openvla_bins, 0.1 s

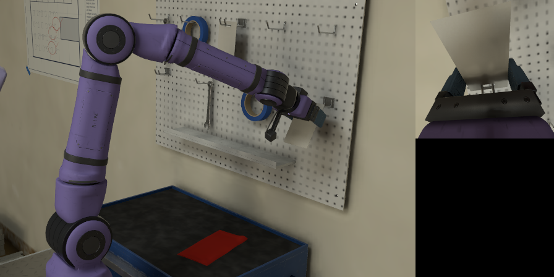R 273 -61 1426, 60 35 72, -69 -22 69, 79. Camera 741, 3 -97 -26

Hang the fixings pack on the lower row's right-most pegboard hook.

131 128 132 136 130 119 199
